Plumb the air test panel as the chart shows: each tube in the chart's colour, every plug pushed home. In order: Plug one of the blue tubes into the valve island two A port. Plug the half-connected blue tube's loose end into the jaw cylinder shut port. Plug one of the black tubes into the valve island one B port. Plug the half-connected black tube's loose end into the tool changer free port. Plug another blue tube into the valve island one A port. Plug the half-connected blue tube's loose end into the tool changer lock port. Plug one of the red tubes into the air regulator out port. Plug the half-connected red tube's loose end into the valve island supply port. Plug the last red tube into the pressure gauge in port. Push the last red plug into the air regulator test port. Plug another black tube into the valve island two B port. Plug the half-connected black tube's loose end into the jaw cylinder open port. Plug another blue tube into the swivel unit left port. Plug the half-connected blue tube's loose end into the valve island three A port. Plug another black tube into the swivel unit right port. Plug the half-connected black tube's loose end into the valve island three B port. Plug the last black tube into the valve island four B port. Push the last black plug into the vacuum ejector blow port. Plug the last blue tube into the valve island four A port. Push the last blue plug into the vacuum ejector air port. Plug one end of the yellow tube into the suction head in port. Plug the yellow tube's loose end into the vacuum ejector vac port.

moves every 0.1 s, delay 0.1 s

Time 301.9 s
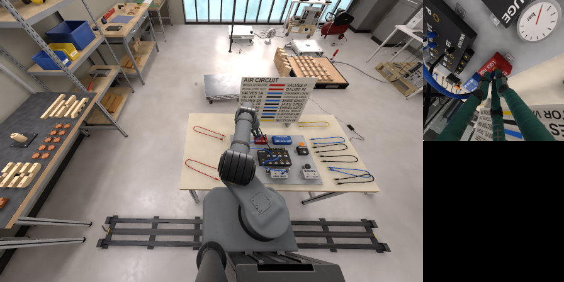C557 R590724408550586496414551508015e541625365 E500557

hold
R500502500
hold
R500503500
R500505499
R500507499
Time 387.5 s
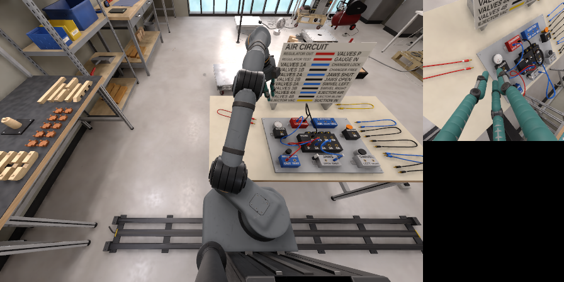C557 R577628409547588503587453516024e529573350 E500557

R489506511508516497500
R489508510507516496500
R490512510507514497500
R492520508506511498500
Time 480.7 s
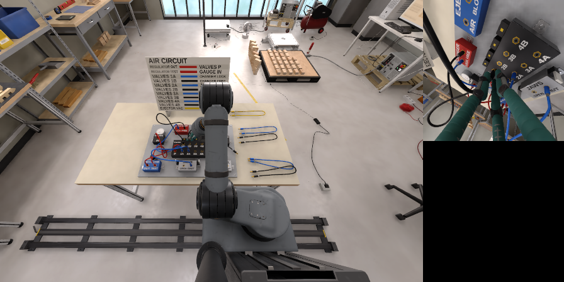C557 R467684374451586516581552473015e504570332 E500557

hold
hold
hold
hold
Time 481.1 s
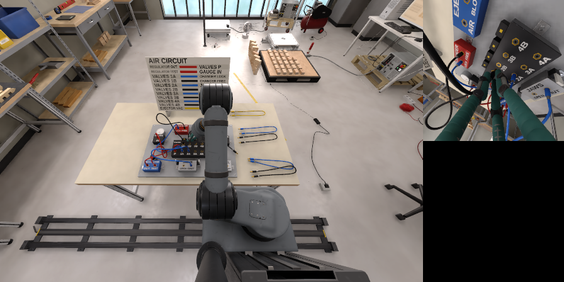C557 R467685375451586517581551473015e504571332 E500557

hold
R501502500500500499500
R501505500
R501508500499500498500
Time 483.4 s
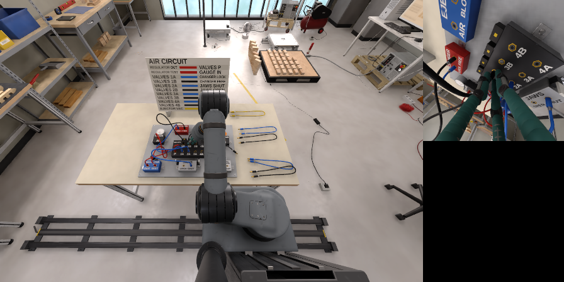C557 R466694375453587516583550473015e502578335 E500557

R500511498
R500509497
hold
hold
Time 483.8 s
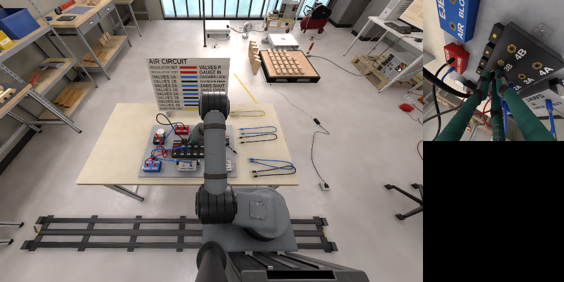C557 R466695375453587517582550473015e502580335 E500557

hold
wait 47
R500505499
R500501500498500498510
R500500500499500499509
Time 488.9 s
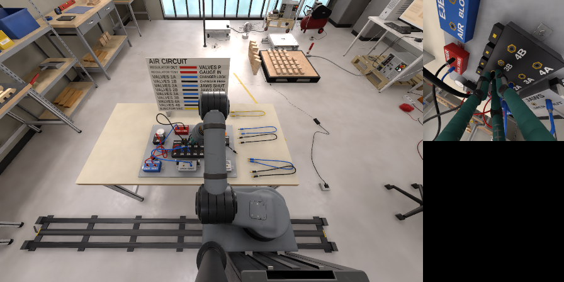C557 R467695374454587516583549473016e502579335 E500557

hold
hold
hold
R501499500
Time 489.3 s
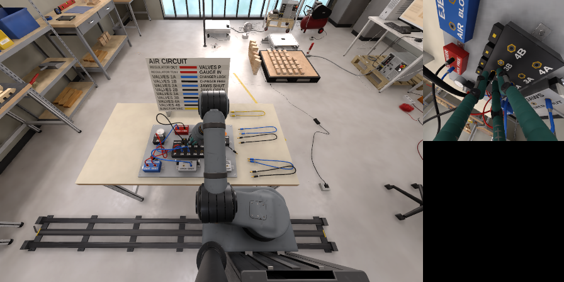C557 R467695374454587516583549473025e502579335 E500557

R502497500
R505492498
R507487497
R508480497
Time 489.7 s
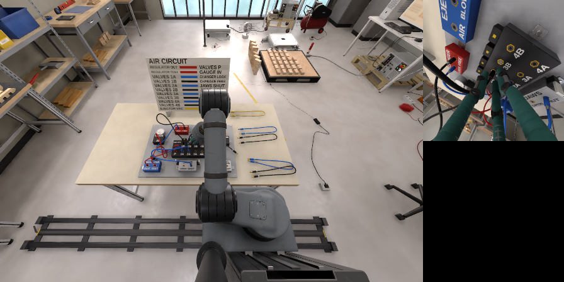C557 R468692374454587516583549472025e503577334 E500557

R508475497
R507469497499499500500
R505465498
R503462500e503473485
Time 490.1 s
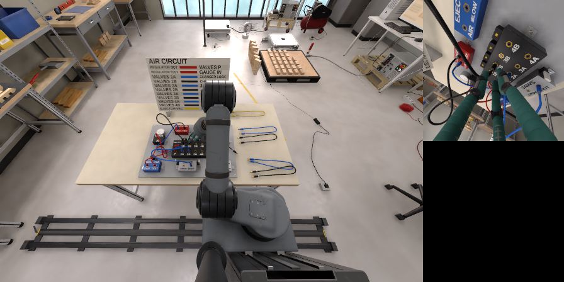C557 R472678373454587516583549473025e506564329 E500557

R501459500e502474482
R500458499e501474479
R499458500
R499459500
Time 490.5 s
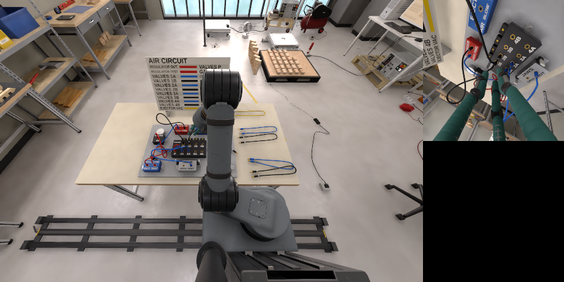C557 R472659373454587516583549473025e506552320 E500557

R500459501
R500458501
R499459500
R499464500
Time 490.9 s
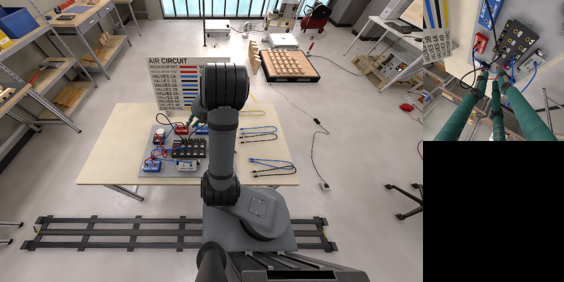C557 R472643372454588516583548473025e507546313 E500557

R499470500
R499479501
R500487501500500500500
R500494500
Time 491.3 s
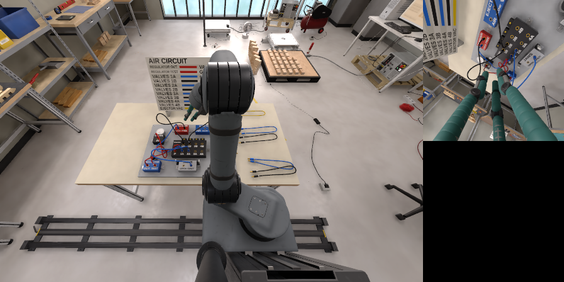C557 R472631372454588515583548472025e508543307 E500557

hold
hold
hold
R500500501
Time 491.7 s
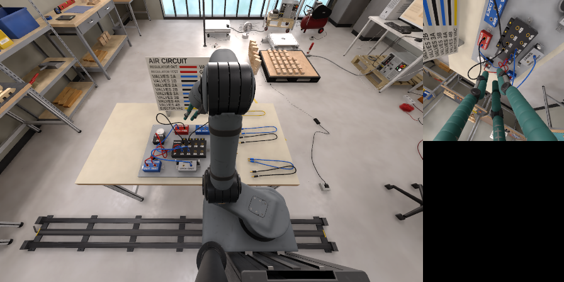C557 R472631372454588515583548473025e508543307 E500557

hold
R499500500
R496498500500503501500
R491496500499506503500
R488494500499509504500
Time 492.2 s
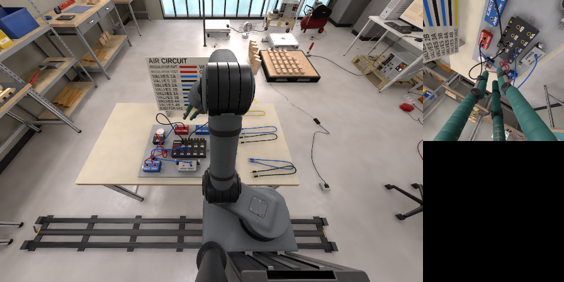C557 R471630373454587517582549470025e507543307 E500557

R484492500498512506500
R480490500497515507500
R477488499497518509500
R475486498496521511500
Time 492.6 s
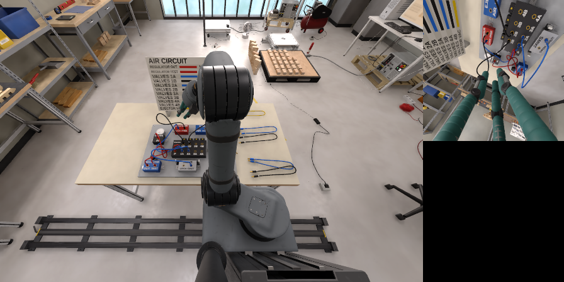C557 R463627373450583523569555453025e506542303 E500557

R474483497495524513500e498494480
R473481496493527515500e500494477
R475480495492529518500e500496474
R476480493491530520500e501497471
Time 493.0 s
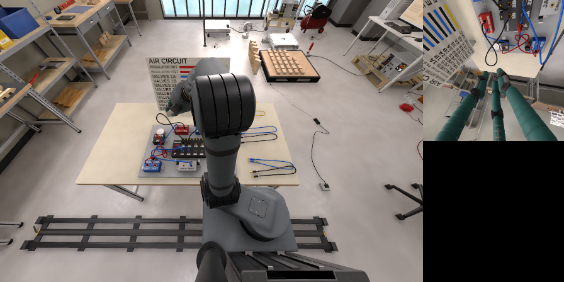C557 R451618371444573539527560425025e504539290 E500557

R478479491491531521500e503497471
R483480492493529520500e505498472
R488482493495526518500e507499474
R493484494498522514500e508500479
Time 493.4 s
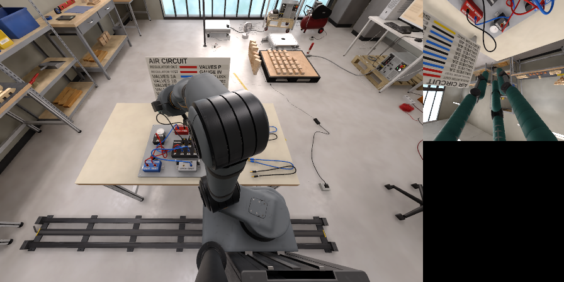C557 R444610368444563554480553417025e506538281 E500557

R498485498501518509500e509501484
R504487503505514503500e509501491
R510488511509511496500e507500499
R518490518511509488500e504499507
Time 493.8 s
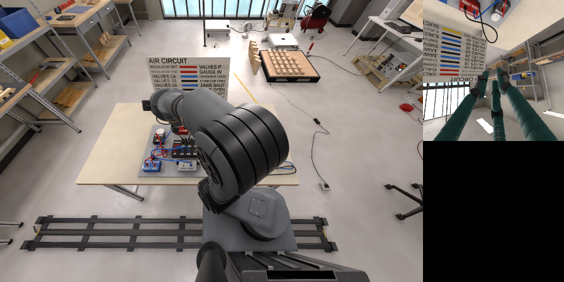C557 R443604368454555570454552428025e509539274 E500557

R526494524511508480500e501500515
R533498529509506476500e499500520
R539502530506506474500e497500524
R544506529502506472500e496499527
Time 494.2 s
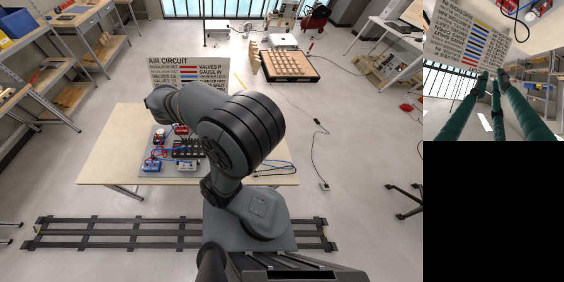C557 R456602379478554581467574442025e510538279 E500557

R548509526498505471500e496500528
R550512521495504471500e497501528
R552514516492504471500e498501529
R552515510488504472500e498502530
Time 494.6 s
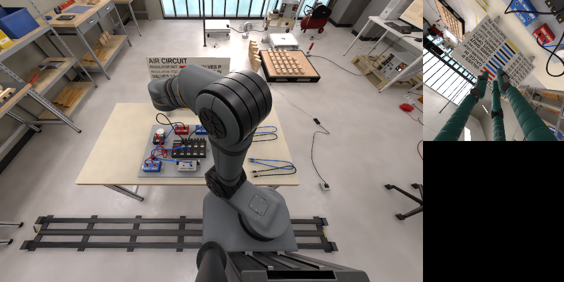C557 R480608390513561578500579439025e509539294 E500557

R550516504485503473500e499503529
R547517497482501474500e500503528
R544517492479500477500e501504527
R542517488477500479500e502504526
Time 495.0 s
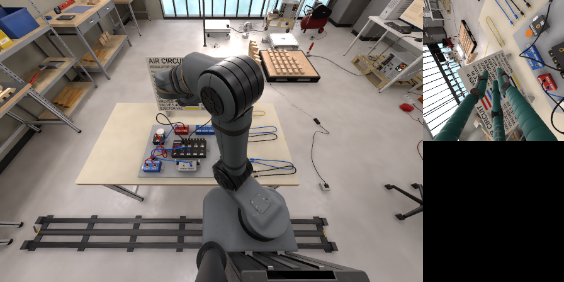C557 R498614389537568563523559423025e509540304 E500557

R538516484476499482500e503505525
R534515481475498484500e504505523
R531514478474498487500e504506522
R527512477474498489500e505506521
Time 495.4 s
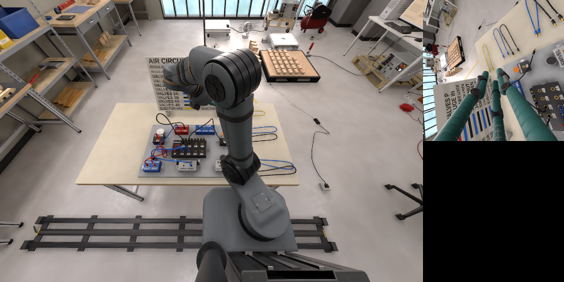C557 R514621382555574538536520409025e510541314 E500557

R524511476474498492500e506506521
R521510477475497494500e506506519
R517509478476497496500e507506518
R514508478477497498500e507507516
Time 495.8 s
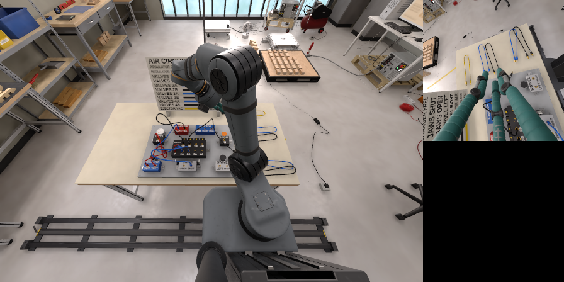C557 R524626372563577511540480410025e513544322 E500557

R512506479479498500500e507506514
R510505481481498501500e507506513
R508504483482498502500e506505512
R506504485484498502500e506505511
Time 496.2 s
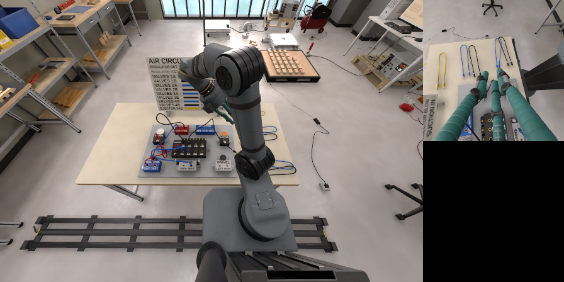C557 R529628362563577488544452424025e517547330 E500557

R504503487487499502500e505505509
R503502489489499502500e505504507
R502501491491499502500e504503506
R502501493493499502500e503502504
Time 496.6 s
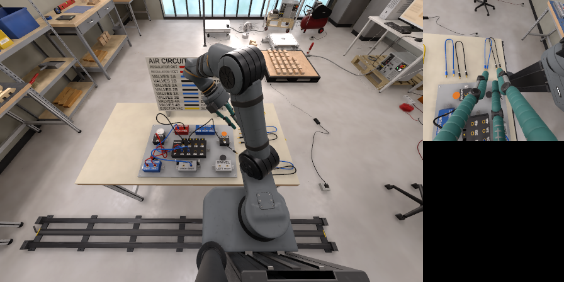C557 R531629358561576477547442433025e518548333 E500557

R502501495496500501500e502502503
hold
R500500499499500500500
hold
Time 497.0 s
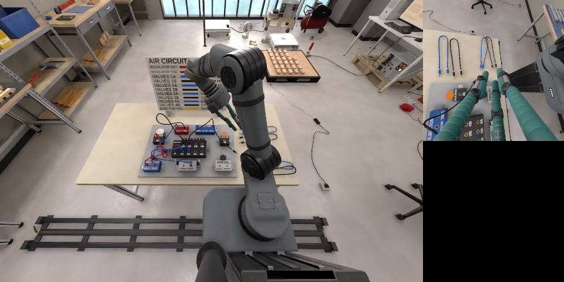C557 R531629356560575473548439437025e519549334 E500557

hold
R500503501
R500508501
R500515500
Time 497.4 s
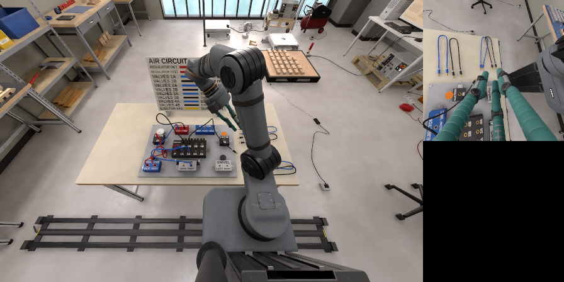C557 R531630356560575473548439437025e519549334 E500557

R500521500
R500527500
R499531500
R499533500
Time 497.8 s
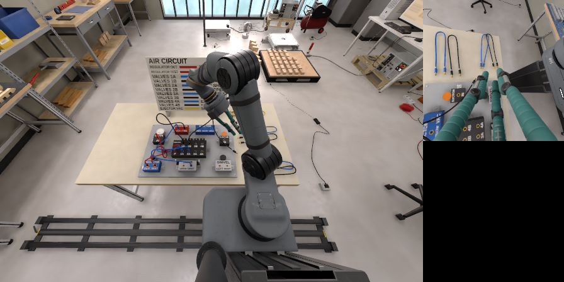C557 R531641356561574472547438437025e517552337 E500557

R499533501
R500533501
R500533501
R500534500
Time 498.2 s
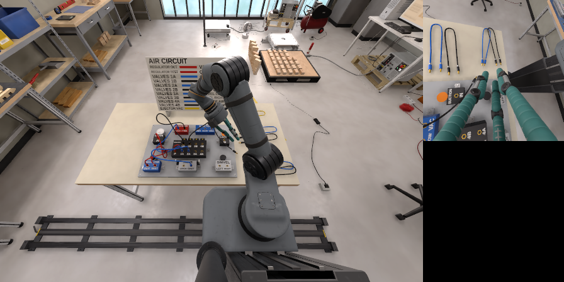C557 R531657356561574472547438437025e512561344 E500557

R499533500
R500533500
R500533501
R500533501
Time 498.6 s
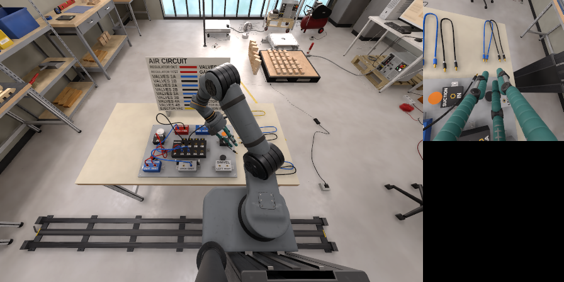C557 R531670356561574472547438437025e509567349 E500557

R499533500
R499533500
R500532501501500501500
R500529501
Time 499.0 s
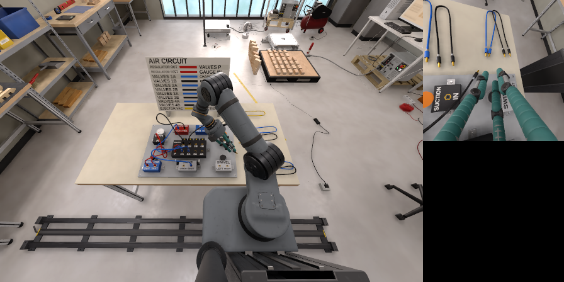C557 R531685356561574472547438437025e505577354 E500557

R500524500
R500516500
R499510501
hold
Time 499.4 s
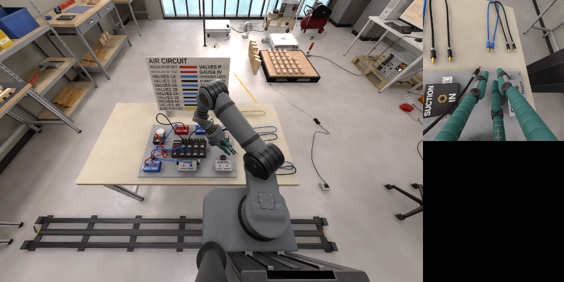C557 R531694356561575472547438437025e503586357 E500557

R500501500
hold
hold
R502501502500499501500
R505501505500498500500
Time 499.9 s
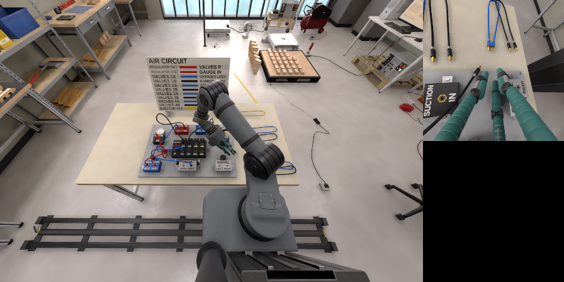C557 R531695356560575473547439437025e503586357 E500557

R510501509500496500500
R512501512500495500500
R511504513500496500500
R509507512500496500500
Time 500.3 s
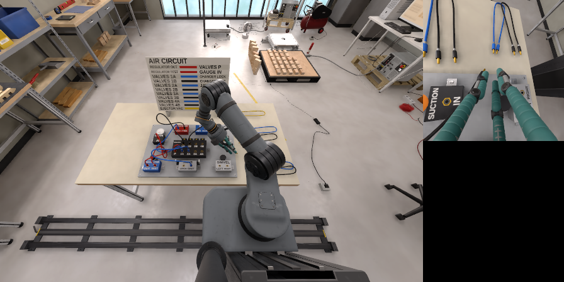C557 R535695360561575476551439439025e505587358 E500557

R505511508
R501513506
R499511503
R499507502
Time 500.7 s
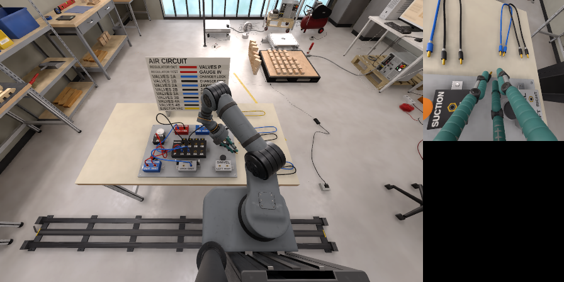C557 R537700364562575477553439441025e506591360 E500557

R499504501
hold
R500500500
hold
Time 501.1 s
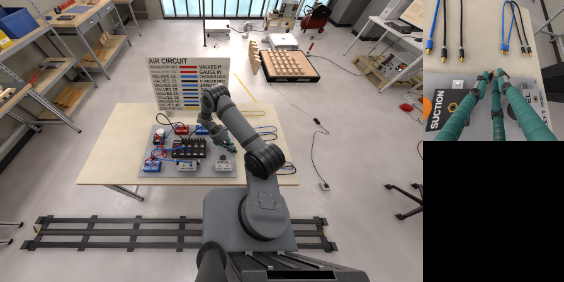C557 R537702364562575478553439441025e506593361 E500557

R500500500
R500502500
R499504501
R499506501501500500500
R499507501
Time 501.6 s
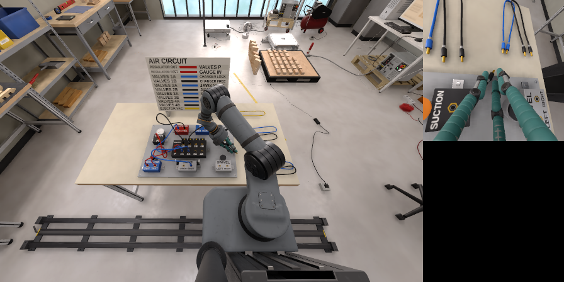C557 R537703365562575478553439441025e505594361 E500557

R500505501
R500504502500499501500
hold
R501503502501500500476
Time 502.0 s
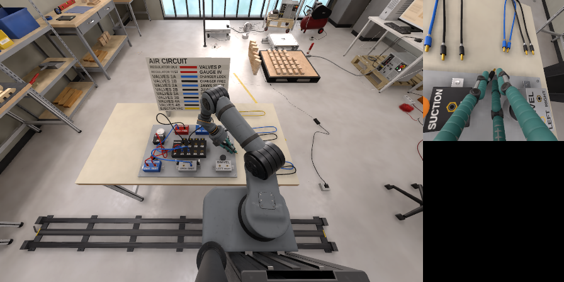C557 R536704365562576478553439441024e505595362 E500557

R501503502501500500500
hold
hold
hold
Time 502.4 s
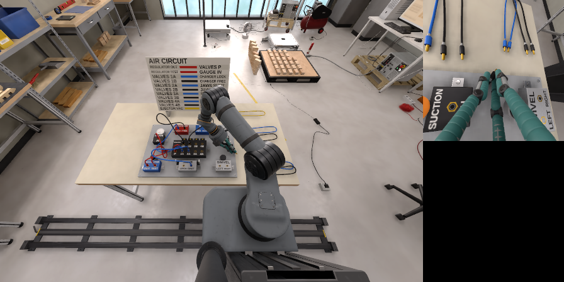C557 R536705365562576479554440441016e505595361 E500557

hold
hold
hold
hold
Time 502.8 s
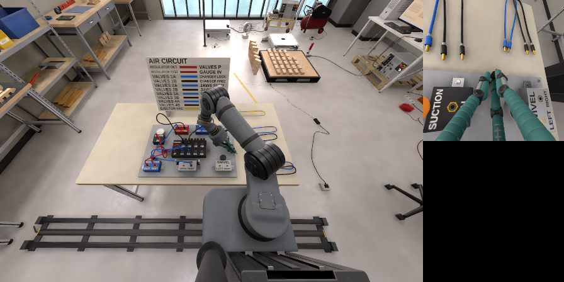C557 R536705365562576479554440441015e505595361 E500557

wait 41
R501501501
R501498500
R502494499
R501487497
R501481497
R501477497
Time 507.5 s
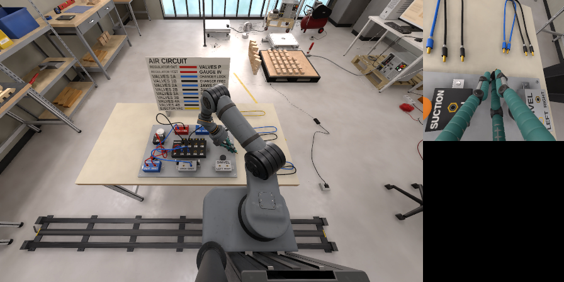C557 R537702364562576479554440441015e506592360 E500557

R501478498
R501483499
R501488499
hold
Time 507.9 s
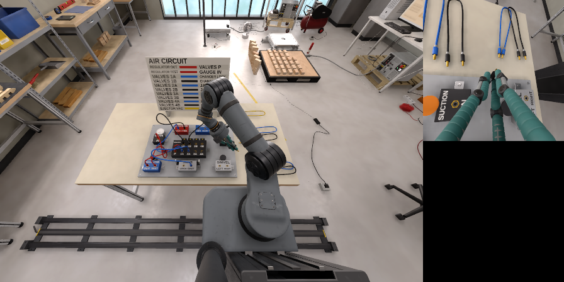C557 R537693364561576479554440441015e507584358 E500557

hold
R500500500
hold
hold
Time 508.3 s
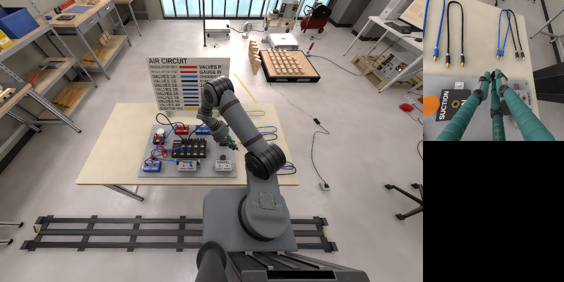C557 R537691364562576479554440441015e507583358 E500557

hold
hold
R500495500
R500489500
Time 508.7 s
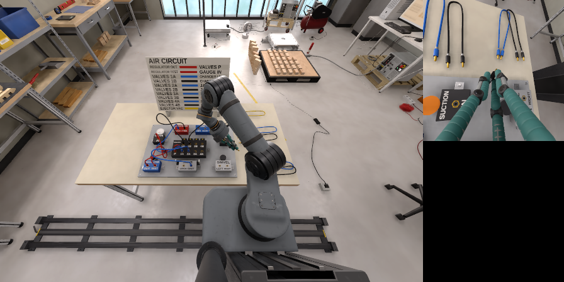C557 R537691363562576479554440441015e508582357 E500557

R500480500
R500472500e509481490
R500464500
R500459499
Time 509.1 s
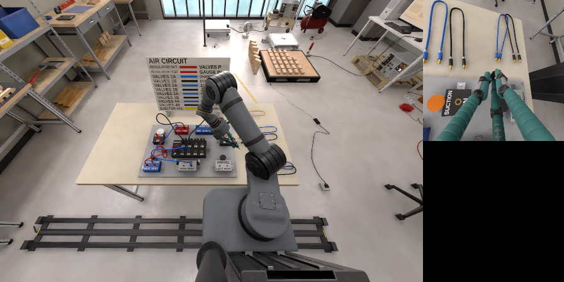C557 R537683364561576479554440441015e510576355 E500557

R500456499
R500456500
R501456500
R500456500
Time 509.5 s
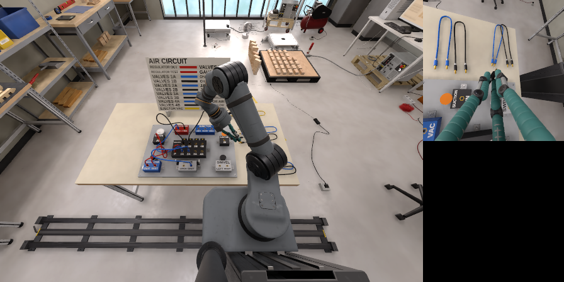C557 R537665364561577479554441441015e515563348 E500557

R500456500
R500456500
R499458499
R497461499501501498500
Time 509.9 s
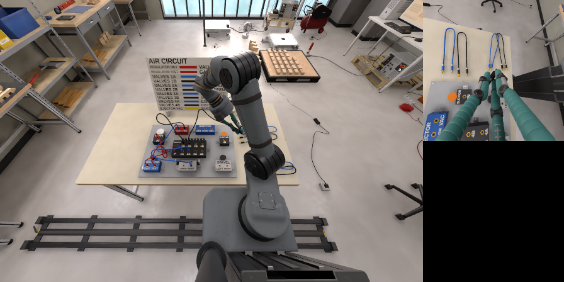C557 R537645363561577479554441441015e520554340 E500557

R492468497504503498500
R485476494507504499500
R478486491510506498500
R473494490513507498500
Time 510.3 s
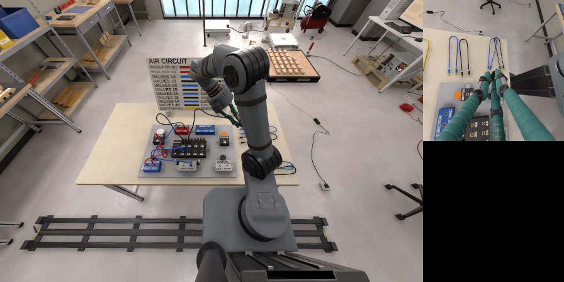C557 R533631362560578482552444435015e521548333 E500557

R470499489515508499500
R468501488516508500500
R468501488516508500500
R469500487516509499500
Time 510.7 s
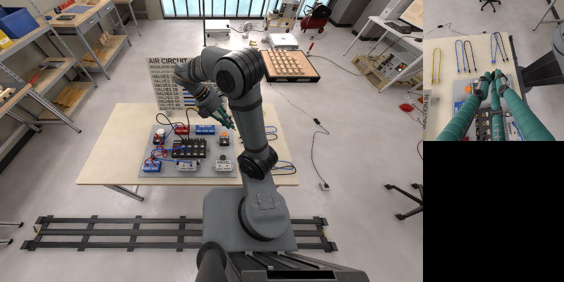C557 R521630357561579493543460419015e515546326 E500557

R468501488516509500500
R468501489516508500500
R469501489516508500500
R469501488515508501500
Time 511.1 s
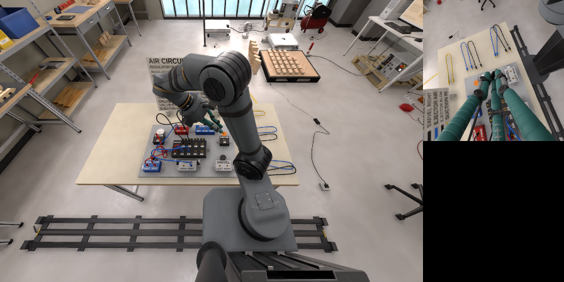C557 R507630352561579504531481407015e507546320 E500557

R469501488514508504500
R471501489514507507500
R472501489512507510500
R473500490511506513500
